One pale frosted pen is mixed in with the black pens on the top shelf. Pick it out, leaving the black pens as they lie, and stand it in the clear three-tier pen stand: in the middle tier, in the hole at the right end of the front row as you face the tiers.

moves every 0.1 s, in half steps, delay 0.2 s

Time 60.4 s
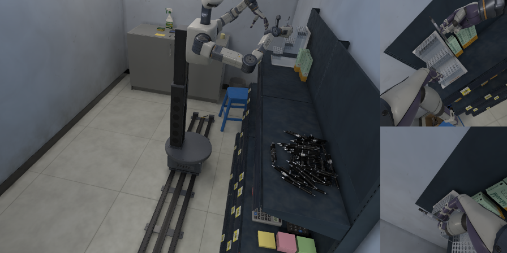C536 R684622755528501596596505472005t513534625i523554626m506555625r490543557l478541552e603659657 L642636793500600500403500522096t515512623i521394624m504394625r487393622l472396602e595632865

hold
hold
hold
hold
R510502504
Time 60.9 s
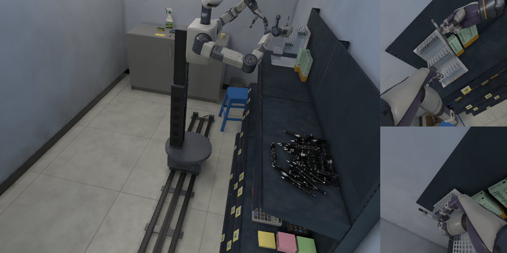C536 R684622755527501596596505473005t513534625i523554626m506555625r490543557l478541552e603659657 L642636793500600500402500522096t515512623i521394624m504394625r487393622l472396602e595632866

R524506510500498500500
R535512516
R542516517500498500500
R542522517500498500500
R537528517
R527528513
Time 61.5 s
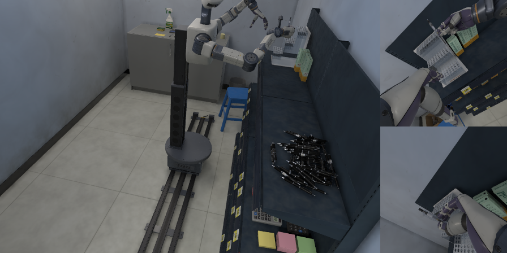C536 R691624758526500597596505474005t513534625i523554626m506555625r490543557l478541552e605657662 L641636793500600500402500522096t515512623i521394624m504394625r487393622l472396602e595632866

R518522507
R510514502
R503508501
hold
hold
